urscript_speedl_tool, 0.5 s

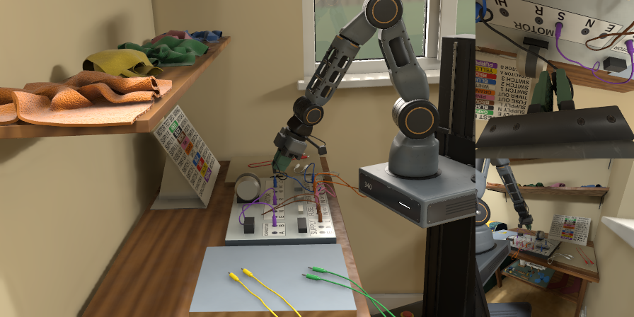R 94 510 1496, -48 88 7, 24 21 -95, 10. Base. Camera 676, -2 31 95, 100 6 0

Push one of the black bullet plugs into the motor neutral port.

speedl(in_tool([-0.001, 0.094, 0.069, -0.32, -0.22, 0.14]), a=5)
rq_move(254)
set_base([0.000, 0.000, 0.000])
